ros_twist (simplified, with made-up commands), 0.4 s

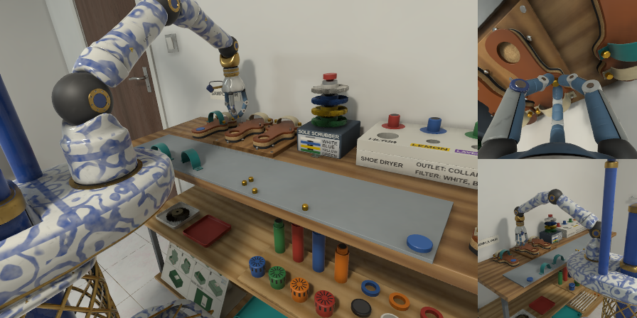R 639 120 89, 1 0 -100, 88 47 1, 10, tips 0 -15 147, 9 5 146, -12 8 147. Base. Camera -159 -640 370, 66 64 -40, 66 -74 -10

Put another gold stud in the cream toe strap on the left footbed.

twist: {linear: {x: 0.152, y: 0.001, z: -0.017}, angular: {x: -0.01, y: -0.01, z: 0.06}}
gripper: {position: 0.000}
thumb: {thumb_x: 0.000, thumb_y: 0.000, thumb_z: 0.000}
index: {index_x: 0.000, index_y: 0.000, index_z: 0.000}
middle: {middle_x: 0.000, middle_y: 0.000, middle_z: 0.000}
cmd_vel: {linear: {x: 0.000, y: 0.000}, angular: {z: 0.000}}
